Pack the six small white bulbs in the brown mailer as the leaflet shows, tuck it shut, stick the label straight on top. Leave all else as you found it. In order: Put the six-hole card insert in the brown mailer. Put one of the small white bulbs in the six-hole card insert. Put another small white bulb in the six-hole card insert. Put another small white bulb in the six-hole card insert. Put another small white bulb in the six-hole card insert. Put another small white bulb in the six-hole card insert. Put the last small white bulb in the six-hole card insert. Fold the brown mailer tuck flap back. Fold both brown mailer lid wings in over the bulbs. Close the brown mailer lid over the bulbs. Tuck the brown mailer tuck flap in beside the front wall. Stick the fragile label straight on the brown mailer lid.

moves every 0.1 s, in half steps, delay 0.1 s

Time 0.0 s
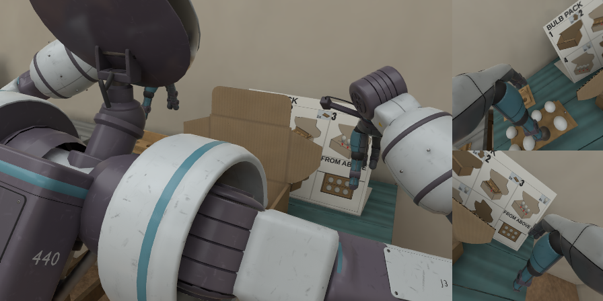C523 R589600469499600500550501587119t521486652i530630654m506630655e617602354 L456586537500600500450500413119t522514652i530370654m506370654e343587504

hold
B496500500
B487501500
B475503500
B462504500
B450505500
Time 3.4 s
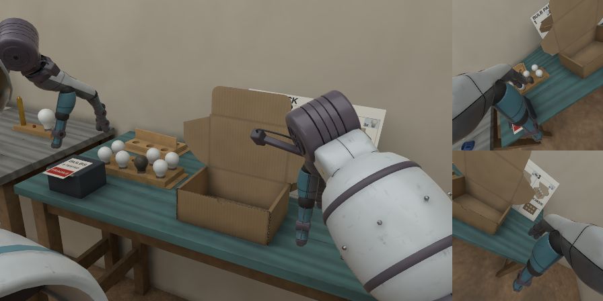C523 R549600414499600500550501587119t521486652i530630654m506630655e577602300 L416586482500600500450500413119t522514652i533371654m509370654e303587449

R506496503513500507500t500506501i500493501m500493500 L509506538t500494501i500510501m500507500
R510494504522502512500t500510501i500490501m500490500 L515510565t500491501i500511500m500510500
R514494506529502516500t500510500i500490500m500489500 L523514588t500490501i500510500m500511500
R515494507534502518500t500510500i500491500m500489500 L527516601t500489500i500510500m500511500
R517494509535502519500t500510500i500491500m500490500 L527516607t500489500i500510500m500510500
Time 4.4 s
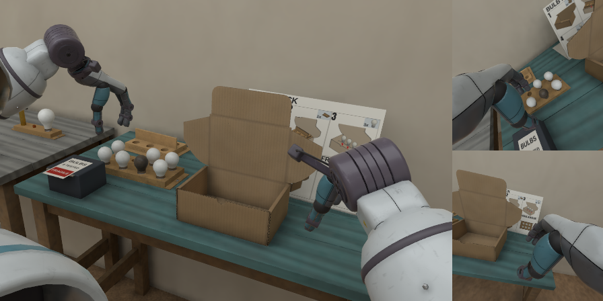C523 R553597419478588543556475579070t522513653i530603655m506603655e573605272 L426592521500600499450499413068t521487654i533401655m509398654e322592458

R515496510535502519500t500501500i500498500m500497500 L526518608t500491500i500505500m500511500
R514496512538504519500t500499500i500499500m500499500 L526516608t500491500i500504500m500505500
R514500512538504519500t500508500i500494500m500496500 L527516607t500501500i500501500m501500500
R514500512535502519500t500501500i500498500m500499500 L529516605t500496499i500505499m500503499
R515498510535502519500t500505500i500497500m500498500 L527516607503500500500t500499500i500501500m500502500e575480520
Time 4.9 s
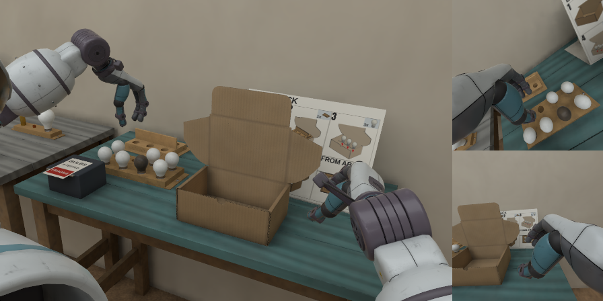C523 R556595423467566568563462568061t521518653i530599655m506600654e567615262 L433597549500600499450499413045t521475654i533411655m509410655e339592465

R512498510532504516500t500496500i500502500 L527516607t500498500m500501500e579472519
R510500507527502513500t500497500 L527514607t500491499i500503500m500503500
R506500506517502509500 L527514604t500499500i500499500m501500500
L526514600504500499500t500499500m500500501
L522512590t500503500m500499500
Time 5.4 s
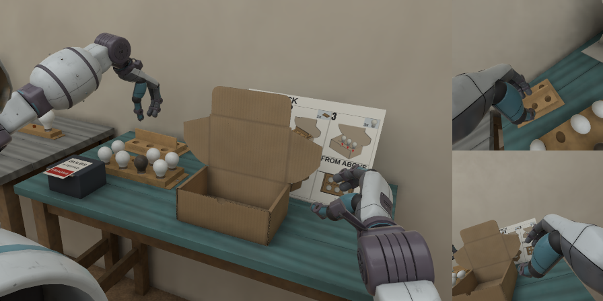C523 R559593425461543581569455557060t521518653i530598655m506598654e558632263 L440601576500600498450498413036t522470653i533414654m509413654e363584470

L518510571t500501500
L513504548
L507500524
hold
hold
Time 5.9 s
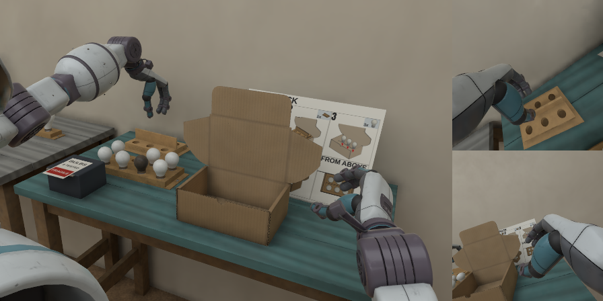C523 R559594425461543582569455556060t521518653i530598655m506598654e557634263 L444603592500600499450499413040t521472653i533412655m509412654e385571470

L499502501
hold
hold
R501500499 L503498500
hold
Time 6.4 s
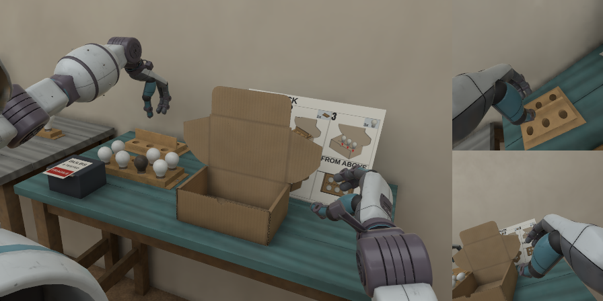C523 R559594425461543582569455556060t521518653i530598655m506598654e557634263 L443604592500600500450500413040t521472653i533412655m509412654e384572470

hold
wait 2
R499500501501500501500
R496498501501498507500
R493496501503496511500
R492494500502496517500e503494500
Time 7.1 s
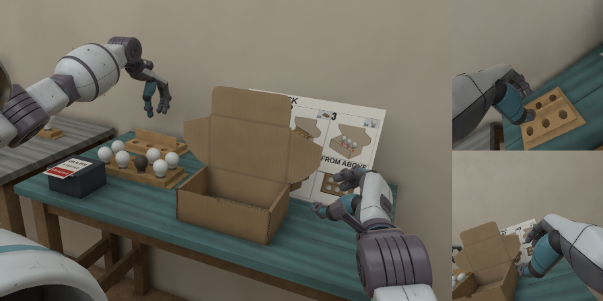C523 R559593425460541582570456556060t521518653i530598655m506598654e557634263 L444603592500600500450500413040t521472653i533412655m509412654e384572470

R489492503502496523500e504494499
R486488503502494528500e506492500
R484486501503494533500e503494500
R483482500503492538500e504494499
R482480501505490543500e504494499
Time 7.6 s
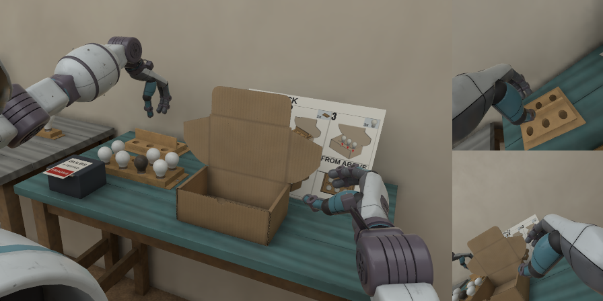C523 R555590426449529581576471559060t521518653i530598655m506598654e558632263 L444603592500600500450500413040t521472653i533412655m509412654e384572470

R482478501505490548500e506492500
R482476501503490555500e506490500
R483474500501490559500e507490499
R487474498501488562500e507488499
R490474498501488568500e506488497
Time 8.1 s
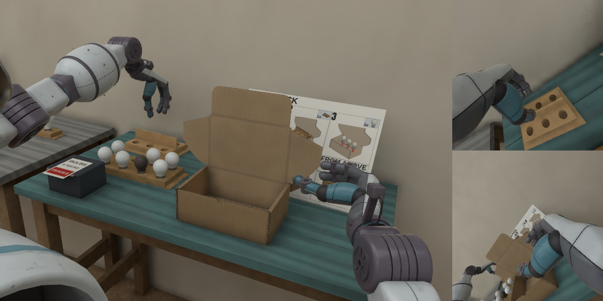C523 R550583426435500576576504565060t521518653i530598655m506598654e559630263 L444603592500600500450500413040t521472653i533412655m509412654e384572470

R494472500500488572500e506488497
R497472500498486576500e507486499
R501474501497486581500e507486499
R507476502497486583500e507486499
R510478502494484586500e509486497
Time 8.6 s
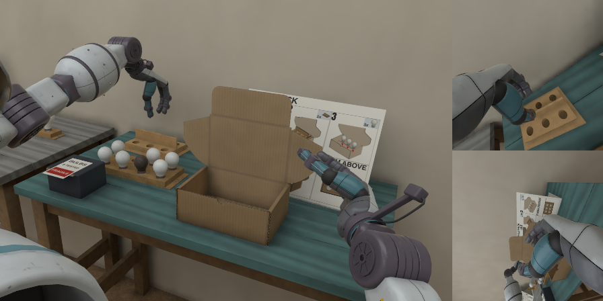C523 R549574425442457569550548572060t521518653i530598655m506598654e561627263 L444603592500600500450500413040t521472653i533412655m509412654e384572470

R516484502492484588500e509484497
R520486503492484590500e509484497
R521492505489484593500e509484497
R522498506488482594500e507484499
R522504506488482597500e507484499
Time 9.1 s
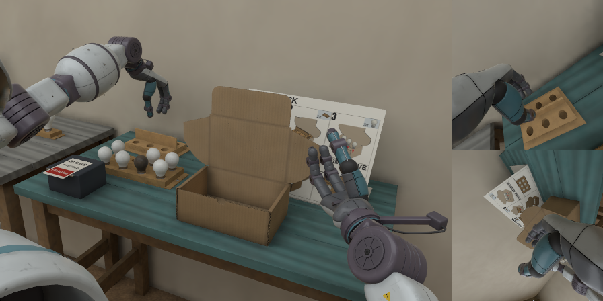C523 R555569426481429567489570571060t521518653i530598655m506598654e563623262 L444603592500600500450500413040t521472653i533412655m509412654e384572470

R524510508486482599500
R522516509486482599500
R520518509486482599500
R517524509485482600500
R514526509484482599500
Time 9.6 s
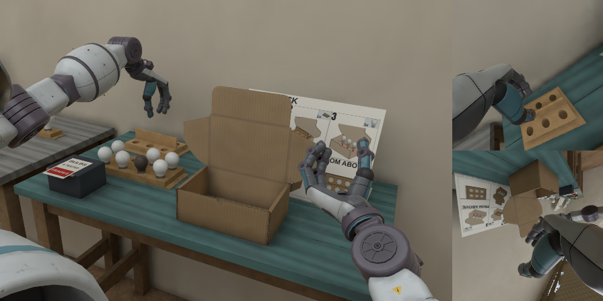C523 R563572429531443576427537558060t521518653i530598655m506598654e565619262 L444603592500600500450500413040t521472653i533412655m509412654e384572470

R511528509484484599500
R507530507485486597500
R506530506488486597500
R501530504486486596500
R500528503488488594500
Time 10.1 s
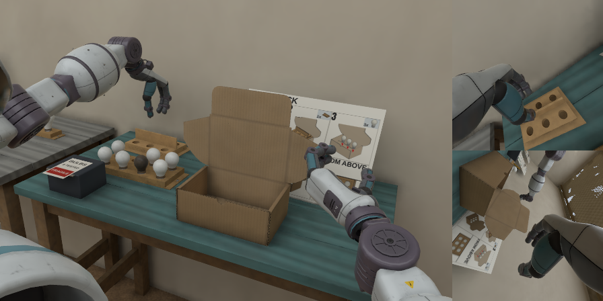C523 R567582431550493586417469546060t521518653i530598655m506598654e567615261 L444603592500600500450500413040t521472653i533412655m509412654e384572470

R497524503488490592500e506482497
R496526504488490589500
R496520501488492586500
R496520501490494585500
R496518498491496580500
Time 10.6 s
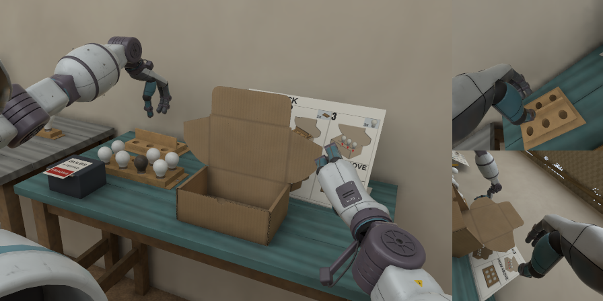C523 R565591432529537588462420546060t521518653i530598655m506598654e568610260 L444603592500600500450500413040t521472653i533412655m509412654e384572470

R497518500493496576500e503490497
R497514500491498572500e506480497
R499510499491498566500
R499512499491500563500
R501510499493502559500
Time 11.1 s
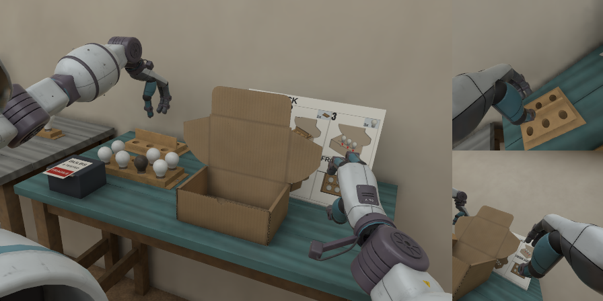C523 R563595432494552585518417552060t521518653i530598655m506598654e569607260 L444603592500600500450500413040t521472653i533412655m509412654e384572470

R501508499493502554500e501492499
R501508499495502549500e503486497
R501508499495502544500
R501508499495502538500
R503506500496502531500
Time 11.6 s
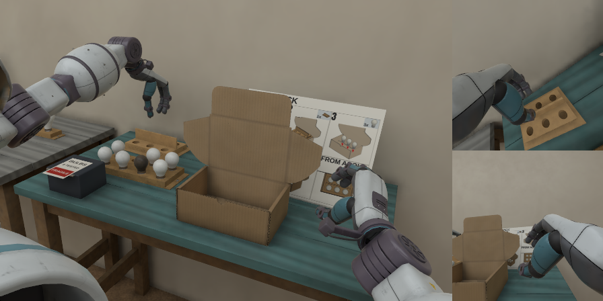C523 R562597431471548583555438556060t521518653i530598655m506598654e570605259 L444603592500600500450500413040t521472653i533412655m509412654e384572470

R503504500497502525500
R500504500497502520500
R500502500498502516500
R500502500498502510500e503494500
hold
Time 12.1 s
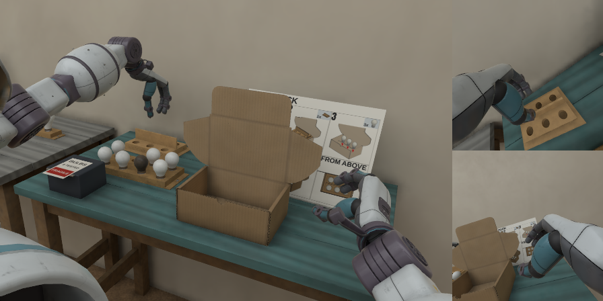C523 R562598431462543582568453556060t521518653i530598655m506598654e569605259 L444603592500600500450500413040t521472653i533412655m509412654e384572470

hold
hold
hold
Le493490501
hold
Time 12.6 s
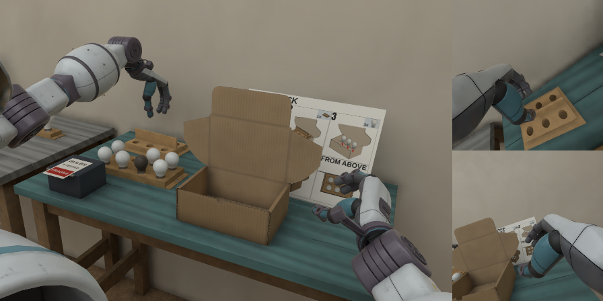C523 R562598431462542582569454556060t521518653i530598655m506598654e570604259 L444603592500600500450500413040t521472653i533412655m509412654e384572470

L499498501e489482500
Le486478500
hold
Le492486500
L500500500
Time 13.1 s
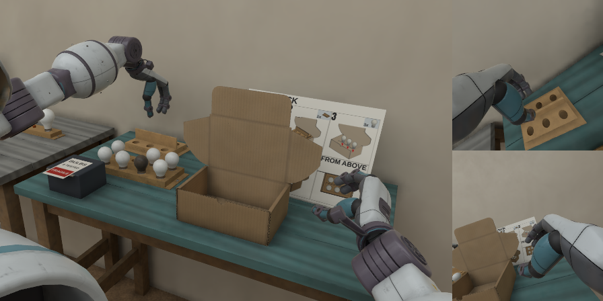C523 R562598431462542582569454556060t521518653i530598655m506598654e570604259 L444604592500600500450500413040t521472653i533412655m509412654e382568470

hold
hold
L499500501
hold
hold
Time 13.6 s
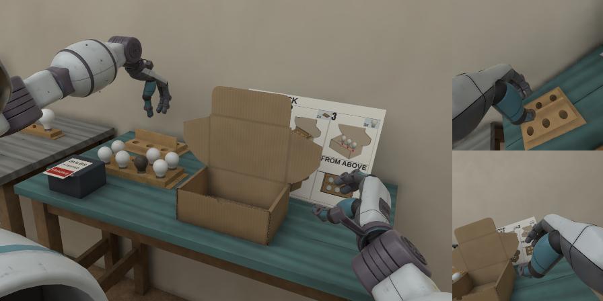C523 R562598431462542582569454556060t521518653i530598655m506598654e570604259 L444603592500600500450500413040t521472653i533412655m509412654e381566470

L499526501t500497500i500503500m500503500
L494554503t500495500i500505500m500504500
L491576505m500504500
L493576507500498500500t500496500i500505500m500504500
L497570503t500500501i500501500m500500501
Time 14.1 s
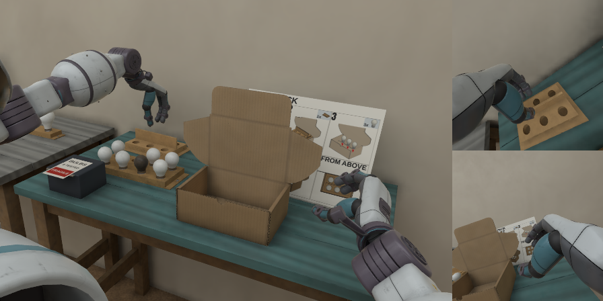C523 R562599431462543582569454556060t521518653i530598655m506598654e570604259 L442614593500600500450500413031t521468653i533416655m509416654e380571470

L500556500t500495499i500503499m500502499e490524498
L500546500t499500500i500501500m500501500
L499540501t500497499
L500528500t501492498i500503499m500504499
Lt501500500i501500500m500501500
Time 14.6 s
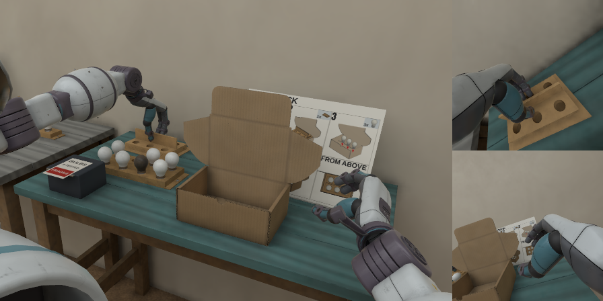C523 R562598431462542582569454556060t521518653i530598655m506598654e570604259 L442628593500600500451500413026t521465653i533419654m509418654e379578470

Lt500496499i500502499m500502499
Lt499504502i500499501m500499501
Lt499500500m500501500
Lt500496499i499502500m500503499
L499500501t500502500i500499500m500499500
Li500499500
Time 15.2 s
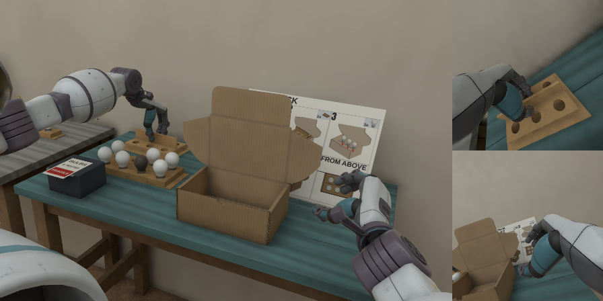C523 R562598431462542582569454556060t521518653i530598655m506598654e570604259 L442628593500600500451500413021t521461652i533420654m509421654e378579470

hold
hold
Lt500499500i500501500m500501500
Lt500496500i500504500m500504500
hold
Lt500496500i500505500m500504500
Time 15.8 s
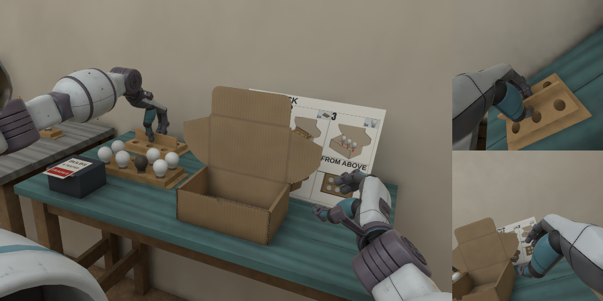C523 R562598431462542582569454556060t521518653i530598655m506598654e570604259 L442628593500600500451500413020t521462653i533422655m509422654e379579470

Lt500497500i500505500m500504500
Lt500497500i500505500m500504500
Lt500497500i500505500m500504500
Lt500497500i500505500m500504500
Lt500497500i500505500m500504500
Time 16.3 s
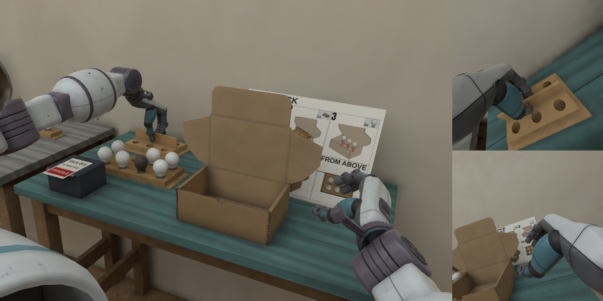C523 R562598431462542582569454556060t521518653i530598655m506598654e570604259 L442628593500600500451500413009t522458653i534429655m509428654e379579470

Lt500496500i500505500m500504500
Lt500501500i500501500m500505500
Lm500502500
Lt501491497i499506498m500502498
Lt502481494i498510496m499505496
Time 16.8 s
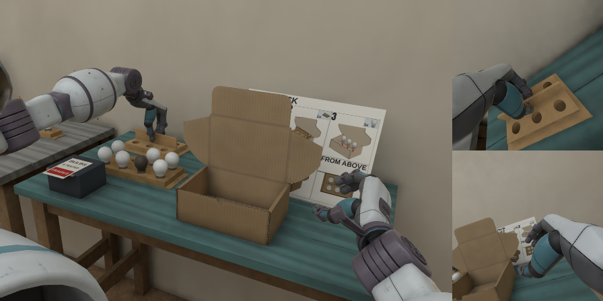C523 R562598431462542582569454556060t521518653i530598655m506598654e570604259 L442628593500600500451500413005t522458653i534432655m509432655e379579470

Lt502475491i497512495m499509495
Lt502477492
hold
hold
R500500517 L499482499
R498500532 L499460499
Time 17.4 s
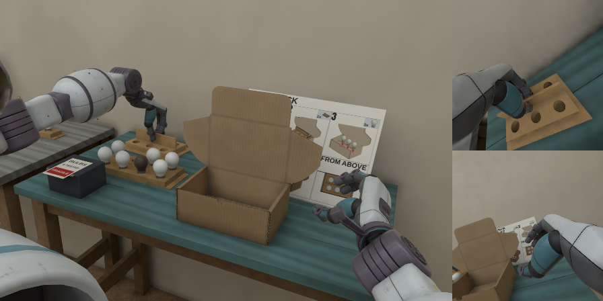C523 R562598431462543582569454556060t521518653i530598655m506598654e570604259 L442628593500600500451500413002t521454653i533433655m509432654e378579470

R498498541 L500428500
R498498541 L500406497
R500498541 L500392483
R499500540 L497396465
R496500537500500500500 L494428442e411488499
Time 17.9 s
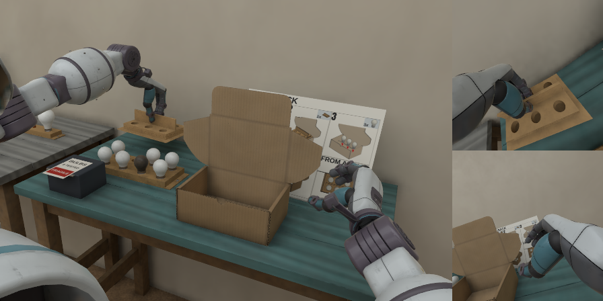C523 R562598442461542582569455556060t521518653i530598655m506598654e571609269 L442607591500600500451500413002t521454653i533433655m509432654e377571470

R498498532 L490464423
R498498524 L489488405500498500500
R500500511 L491496392
L493500382e397518482
R500498497501500501500 L491502381e410510481
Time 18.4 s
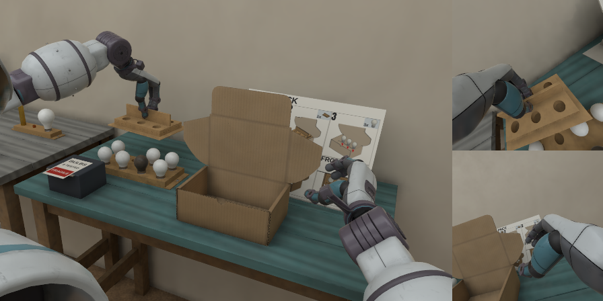C523 R561598448461543582569455556060t521518653i530598655m506598654e572612277 L440599568500600502452502412002t521454653i533433655m509432654e350573469

L491502381494498500500e423508480
L490502382e430508479
L493502382e434506477
L491502381497498500500e440506477
L491502381e447502479
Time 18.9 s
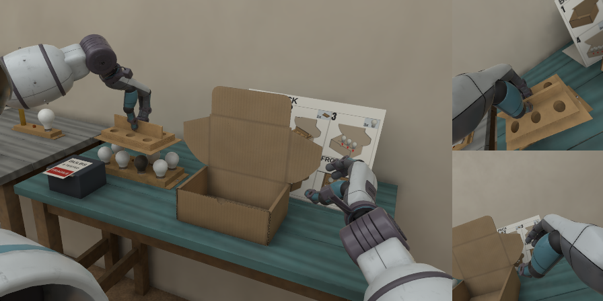C523 R561598448461542582569455556060t521518653i530598655m506598654e572612277 L438599538500600501453501412002t521454653i533433655m509432654e329575463

L493502382e454498481
L501504383496498501500e466498485
L514502384e485498493
L536502393e510498504
L563502407497498500500e543500519
